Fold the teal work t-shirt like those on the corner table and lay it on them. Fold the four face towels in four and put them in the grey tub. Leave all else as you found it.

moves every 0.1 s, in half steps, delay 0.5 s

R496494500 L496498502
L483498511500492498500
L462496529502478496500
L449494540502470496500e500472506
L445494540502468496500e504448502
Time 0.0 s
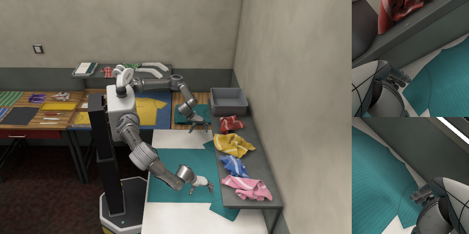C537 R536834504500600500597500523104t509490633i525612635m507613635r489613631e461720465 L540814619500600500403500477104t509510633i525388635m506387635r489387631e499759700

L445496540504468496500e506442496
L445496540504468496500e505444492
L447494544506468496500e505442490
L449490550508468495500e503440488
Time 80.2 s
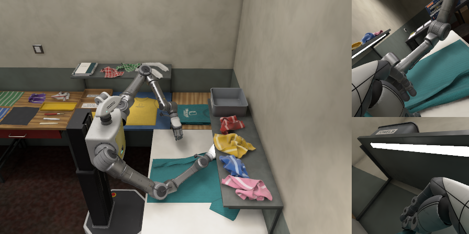C537 R580833595561554558539416538000t518546635i527554636m507555636r489552632e471840507 L500832623509597475468526591030t515473634i525426635m507426635r489426632e437747714

R503530454491500509500t504535483
R505532456491500511500t504535483
R505536462491500511500t504535483
R505538464489500511500t504535483
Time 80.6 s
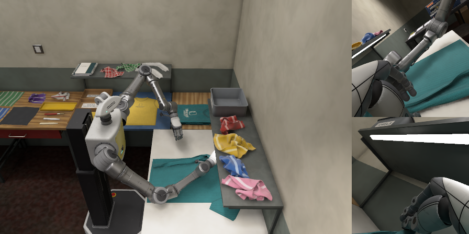C537 R581839584558560556543420542000t518546635i527554636m507555636r489552632e472837496 L500832623509597475468526591030t515473634i525426635m507426635r489426632e437747714

R504540466487500511500t504535483
R505538464487500513500t504535483e518462475
R505540464489500513500t504534483e519462479
R504530472491500509500t504534483e515472489
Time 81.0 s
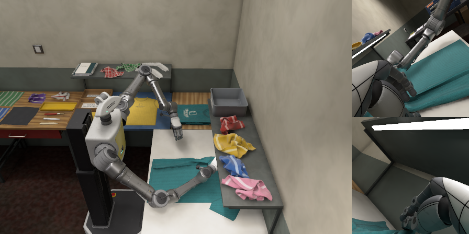C537 R582847574553566552548425546000t518546635i527554636m507555636r489552632e472834488 L500832623509597475468526591030t515473634i525426635m507426635r489426632e437747714

R499514484494500504500t504534483
Rt504534483
Rt504534483
Rt504534483
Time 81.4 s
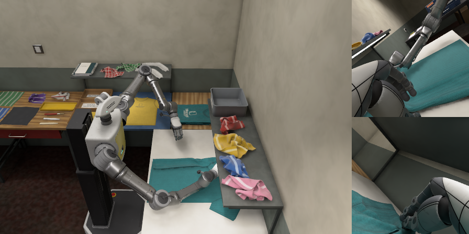C537 R583857567547575546554434553000t518546635i527554636m507555636r489552632e475828482 L500832623509597475468526591030t515473634i525426635m507426635r489426632e437747714

Rt504534483
Rt504534483
Rt504534483
R498498500t504534483
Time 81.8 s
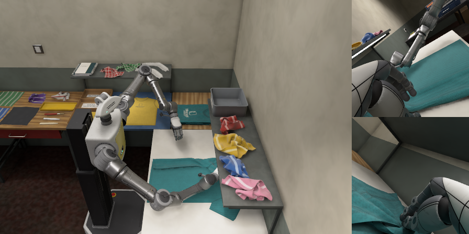C537 R584861563544579543556438555000t518546635i527554636m507555636r489552632e476824480 L500832623509597475468526591030t515473634i525426635m507426635r489426632e437747714

Rt504534483
Rt504534483
Rt504534483
Rt504534483
R500502494496500502500t504534483
R499504492494500504500t504534483
R501504490494500506500t504534483
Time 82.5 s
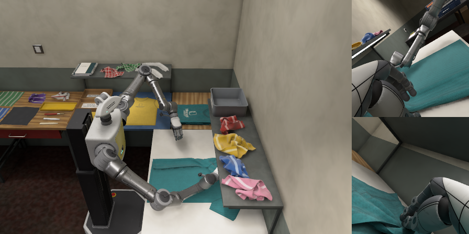C537 R584861563544579543556438555000t518546635i527554636m507555636r489552632e477824480 L500832623509597475468526591030t515473634i525426635m507426635r489426632e437747714

R501504490494500506500t504534483
Rt504534483
R498498496498500502500t504534483
Rt504534483
Rt504534483
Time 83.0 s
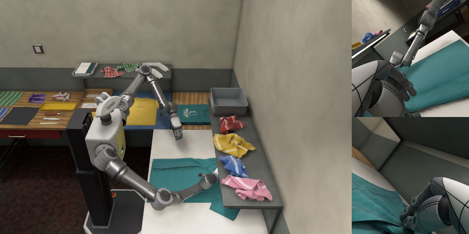C537 R584862562542581541558441557000t518547635i527554636m507555636r489552632e478822479 L500832623509597475468526591030t515473634i525426635m507426635r489426632e437747714

R498498498t504534483
Rt504534483
Rt503529486i494485493m499491495r500502500
R498496496t500509495i497499498m500502498r499511501
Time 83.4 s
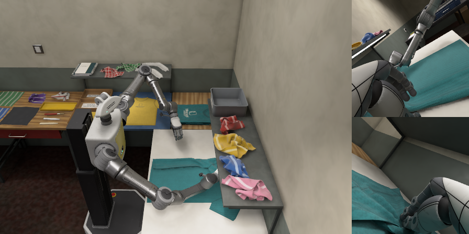C537 R584863561540583539559444558000t518547635i527554636m507555636r489552632e479819478 L500832623509597475468526591030t515473634i525426635m507426635r489426632e437747714

R498494496t497487499i498514500m500510498r500516500
R498492496498500502500t497480500i500517500m500516500r500517501
Rt496478500i499517499m500516500r500509499
R498492498t498489500i499508499m500509500r500507499
R498494498498500500500t500498500i499502500m500502500
R498494496i500499500
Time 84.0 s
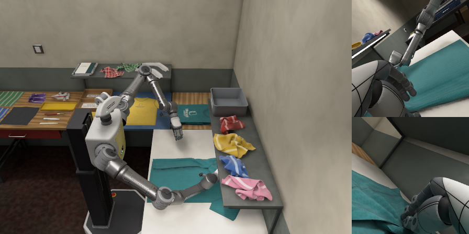C537 R584863561540583539559444558000t518547634i526558636m506558635r488559632e480818478 L500832623509597475468526591030t515473634i525426635m507426635r489426632e437747714

R498494496498500502500
R498494496
hold
R498496498
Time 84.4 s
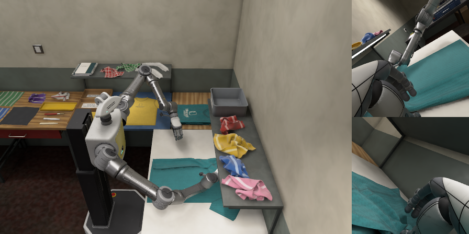C537 R584862561539584538560446559032t515526634i525575635m506574635r489573631e480816477 L500832623509597475468526591030t515473634i525426635m507426635r489426632e437747714

hold
hold
R498494494
R491468481504500498500
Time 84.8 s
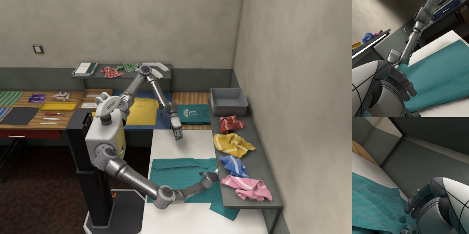C537 R584861560538585537560447559030t515528634i525574635m506574635r489574631e481814476 L500832623509597475468526591030t515473634i525426635m507426635r489426632e437747714

R483444463506500496500
R478444447504500496500
R475456438
R473474430498500502500
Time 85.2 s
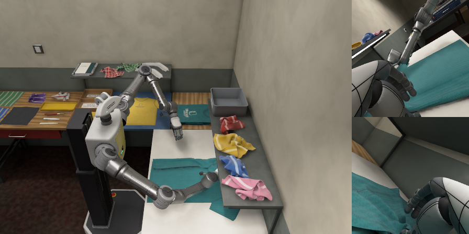C537 R584861560538585537560447559030t515528634i525574635m506574635r489574631e481813476 L500832623509597475468526591030t515473634i525426635m507426635r489426632e437747714

R470486424496500506500
R470490420494500506500
R470490420494498506500
R470488422494498506500
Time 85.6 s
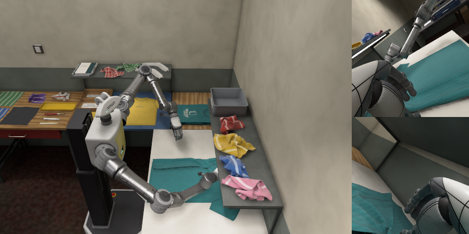C537 R581851552540583539559444558030t515528634i525574635m506574635r489574631e478810467 L500832623509597475468526591030t515473634i525426635m507426635r489426632e437747714

R470490422494500506500
R470492422495500508500
R472490420495498508500
R472488422492498507500
